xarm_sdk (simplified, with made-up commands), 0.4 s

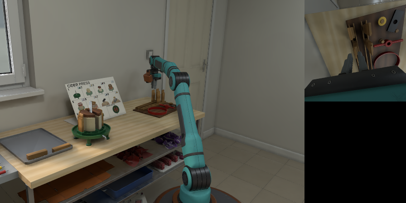R 865 -395 154, 0 0 -100, -98 -20 0, 17. Base. Camera -733 1117 671, 70 -66 -28, -68 -74 4
arm.set_servo_cartesian([865.4, -394.9, 153.8, 179.9, 0.3, -78.4])
arm.set_gripper_position(132)
base.move(0.0, 0.0, 0.0)

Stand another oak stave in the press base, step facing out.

arm.set_servo_cartesian([864.9, -393.2, 152.9, 179.9, 0.2, -78.5])
